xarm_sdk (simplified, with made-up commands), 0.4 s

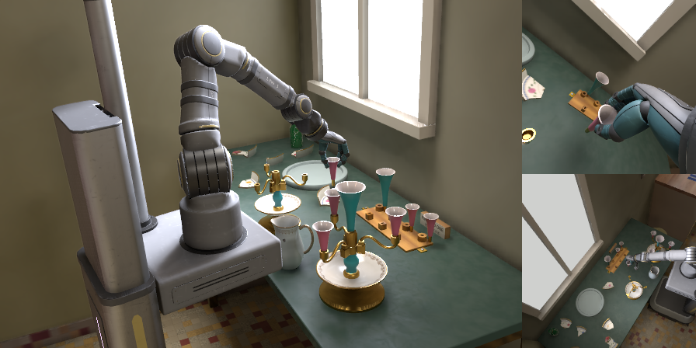R 494 140 216, 5 11 -99, 97 -25 2, 18, tips 13 23 104, 21 53 105, 5 53 105. Base. Camera -328 -958 761, 44 81 -38, 86 -50 -7
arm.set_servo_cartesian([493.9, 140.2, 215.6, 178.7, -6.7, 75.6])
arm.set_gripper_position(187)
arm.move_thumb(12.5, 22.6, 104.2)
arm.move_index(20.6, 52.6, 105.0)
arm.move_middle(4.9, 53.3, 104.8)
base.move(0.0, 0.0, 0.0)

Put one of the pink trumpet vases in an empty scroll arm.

arm.set_servo_cartesian([425.0, 225.9, 253.9, 178.4, -5.6, 75.5])
arm.set_gripper_position(29)
arm.move_thumb(13.7, 31.9, 102.2)
arm.move_index(19.6, 47.6, 103.7)
arm.move_middle(5.6, 49.9, 104.1)
base.move(0.0, 0.1, 0.0)
